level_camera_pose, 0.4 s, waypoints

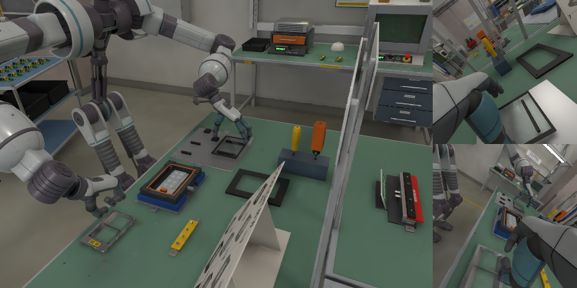R -354 664 728, 7 99 8, 58 -11 81, 4, tips 25 41 133, 27 76 135, 9 54 93. L 40 679 1193, 2 100 -1, -91 2 41, 119, tips 21 17 150, 30 -133 152, 6 -133 153. Base. Camera 1550, -2 51 86, 100 3 0
R411666432507599508558489581004t500500500i500500500m500500500 L510670548502600499409502541119t500500500i500500500m500500500 B500500500

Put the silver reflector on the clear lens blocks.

R409677432507599508558489580004
